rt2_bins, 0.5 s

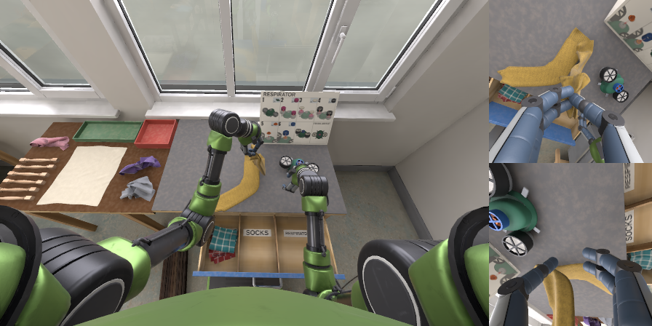R 465 -200 881, 24 20 -95, -94 29 -17, 36, tips 0 -27 145, 12 26 146, -12 26 146. L 535 -35 1018, 8 -15 -99, 46 -87 17, 0, tips 0 6 145, 12 -4 146, -12 -4 146. Base. Head 0 57. Camera 103 0 1601, 54 0 -84, 0 -100 0

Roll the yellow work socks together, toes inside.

0 128 128 128 128 128 128 182 128 128 128 128 128 128 128 128 128 118 142 120 130 128 130 255 128 128 128 128 128 128 128 128 128 128 128 128 128 128
